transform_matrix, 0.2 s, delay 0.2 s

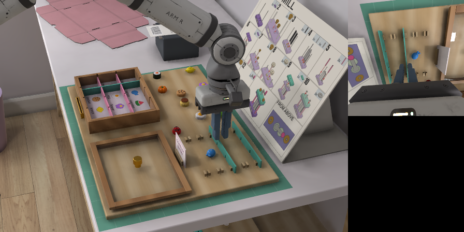R 710 -130 54, -1 0 -100, -100 3 1, 10. Base. Camera 281 -1076 795, 26 79 -56, 95 -32 -1
matrix: -0.027 -1.000 -0.011 0.710 -1.000 0.027 0.000 -0.130 0.000 0.011 -1.000 0.054; gripper: 0.010
base: 0.000 0.000 0.000

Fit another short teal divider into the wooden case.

matrix: -0.027 -1.000 -0.011 0.708 -1.000 0.027 0.000 -0.136 0.000 0.011 -1.000 0.046
